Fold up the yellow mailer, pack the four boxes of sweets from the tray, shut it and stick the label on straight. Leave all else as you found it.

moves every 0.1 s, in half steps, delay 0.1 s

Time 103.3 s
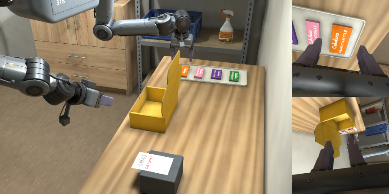C531 R465639481546558567417501556033e368563417 L540671623506598520403500526077e449629626

L509564550500498500500
L511562544
L509558532
L503550519
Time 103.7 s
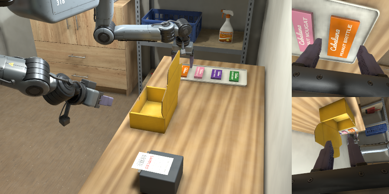C531 R465639481546558567417501556033e368563417 L543685633505598519403500525077e450631619

L500536509
L502522503
L501510502
hold
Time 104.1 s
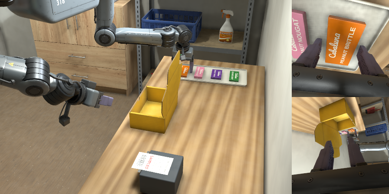C531 R465639481546558567417501556033e368563417 L543692635505598520403500525077e451632615

hold
L500500500500500500497
hold
hold
hold
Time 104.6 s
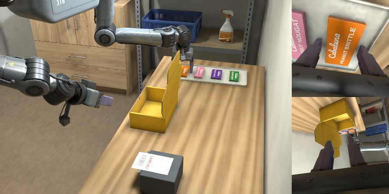C531 R465639481546558567417501556033e368563417 L543692635505598520403500525076e451632615

L500500500500500500497
hold
L500500500500500500497
hold
